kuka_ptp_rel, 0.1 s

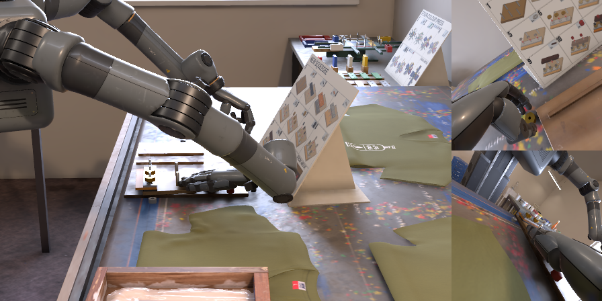R joints 60 46 -96 60 -29 74 53, 480 -103 -23, -18 27 -95, -54 78 32, 28, tips 58 103 74, 33 142 97, 6 153 102, -22 144 97. L joints 85 58 -130 68 4 14 119, 689 280 26, -3 -9 -100, -95 32 0, 27, tips 17 -26 123, 25 -69 125, 6 -69 125, -13 -41 66. Torso joints 694. Base. Camera -84 -1615 657, 35 88 -32, 93 -37 0

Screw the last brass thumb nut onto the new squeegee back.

R: PTP_REL {A1 0.00, A2 0.04, A3 0.01, A4 0.06, A5 -0.01, A6 -0.02, A7 0.00}
R: GRIP(26.7)
L: PTP_REL {A1 -0.23, A2 -0.04, A3 0.18, A4 0.06, A5 0.01, A6 -0.21, A7 -0.13}
L: GRIP(26.9)
L: SET_index({index_x 0.0, index_y 1.0, index_z 0.0})
